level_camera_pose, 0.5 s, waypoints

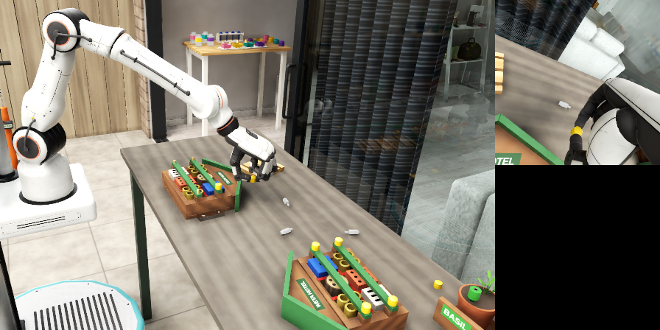R 48 629 1163, 2 100 0, 100 -2 4, 4, tips 24 47 154, 26 80 156, 9 64 89, -15 61 80, -31 60 72. Base. Camera 720, 2 44 90, 100 -4 0
R512657541502600500600498504004t500500500i500500500m500500500r500500500l500500500 B500500500

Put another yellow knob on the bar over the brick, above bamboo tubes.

R483649531500600500598500517000t502512495i502488494m500499501r500501500l501500500 B500501500
